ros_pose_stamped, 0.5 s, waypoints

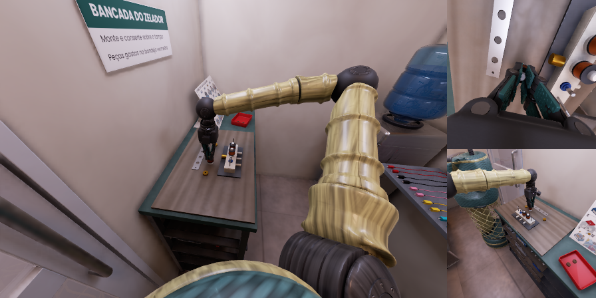R 616 -304 81, 0 1 -100, -68 -73 -1, 9. Head -34 38. Camera 122 -49 545, 65 -44 -62, -56 -83 0
pose: {position: {x: 0.6165, y: -0.3040, z: 0.0808}, orientation: {x: -0.930, y: 0.367, z: 0.001, w: 0.004}}
gripper: {position: 0.0093}
head: {pan: -0.595, tilt: 0.662}

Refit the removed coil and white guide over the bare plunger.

pose: {position: {x: 0.6010, y: -0.3428, z: 0.1525}, orientation: {x: -0.930, y: 0.367, z: 0.001, w: 0.003}}
gripper: {position: 0.0000}
head: {pan: -0.594, tilt: 0.662}
